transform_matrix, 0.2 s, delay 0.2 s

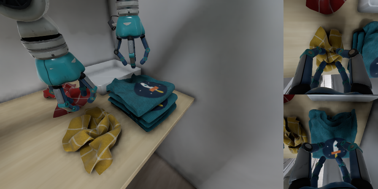R 479 -181 986, -1 -6 -100, -43 -90 6, 44, tips 0 -29 123, 29 0 123, 0 28 123, -29 0 123. L 428 9 924, 10 -5 -99, 90 -42 11, 39, tips 0 27 123, 26 0 123, 0 -26 123, -26 0 123. Base. Head -28 36. Camera 154 -41 1102, 71 -38 -59, -47 -88 0
right matrix: 0.901 -0.433 -0.009 0.479 -0.433 -0.899 -0.062 -0.181 0.018 0.060 -0.998 0.986; gripper: 0.044; thumb: 0.000 -0.029 0.123; index: 0.029 0.000 0.123; middle: 0.000 0.028 0.123; ring: -0.029 0.000 0.123
left matrix: 0.427 0.899 0.097 0.428 0.904 -0.424 -0.054 0.009 -0.007 0.111 -0.994 0.924; gripper: 0.039; thumb: 0.000 0.027 0.123; index: 0.026 0.000 0.123; middle: 0.000 -0.026 0.123; ring: -0.026 0.000 0.123
base: 0.000 0.000 0.000
head: -0.487 0.629

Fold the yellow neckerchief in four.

right matrix: 0.901 -0.434 -0.010 0.479 -0.434 -0.899 -0.062 -0.181 0.018 0.060 -0.998 0.986; middle: 0.000 0.029 0.123
left matrix: 0.535 0.841 0.078 0.439 0.845 -0.534 -0.034 0.019 0.013 0.084 -0.996 0.915; gripper: 0.040; middle: 0.000 -0.027 0.123; ring: -0.027 0.000 0.123
base: 0.000 0.000 0.001
